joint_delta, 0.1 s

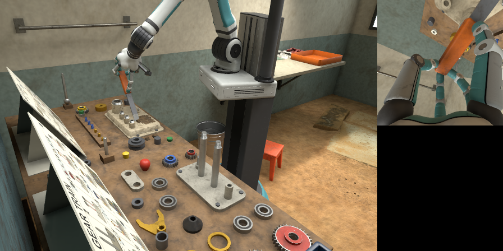R joints -21 16 118 -57 58 58, 563 6 220, 31 -64 -70, 94 12 31, 21, tips 0 -17 144, 91 -30 144, 13 20 145, -9 12 144, -89 -29 145. Torso joints 652. Base. Camera 588 1258 572, -24 -86 -45, -97 25 4

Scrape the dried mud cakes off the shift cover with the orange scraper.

R459503498518525521485t501525482i498501501m474464459r518494490l500500500 B500500500
